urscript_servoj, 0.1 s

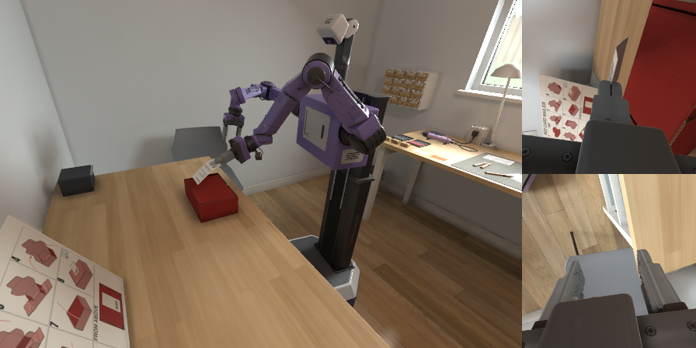R joints 122 75 66 126 -55 -101 -15, 436 -285 147, 17 1 -98, 98 10 17, 60. L joints 143 -11 38 114 39 73 -147, 562 35 170, 92 17 -36, -35 -6 -93, 0. Torso joints 683. Base. Camera 722 930 579, -31 -83 -45, -94 33 3
servoj([2.1299, 1.3165, 1.1478, 2.2019, -0.9680, -1.7698, -0.2559]) # right
rq_move(93) # right
servoj([2.4962, -0.1932, 0.6664, 1.9832, 0.6750, 1.2796, -2.5584]) # left
rq_move(255) # left
set_torso([0.683])
set_base([0.000, 0.000, 0.0000])

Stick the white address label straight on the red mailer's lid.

servoj([2.1363, 1.3332, 1.1431, 2.2049, -0.9671, -1.7872, -0.2621]) # right
servoj([2.4922, -0.1875, 0.6696, 1.9792, 0.6616, 1.2597, -2.5587]) # left
set_base([0.000, 0.000, 0.0001])
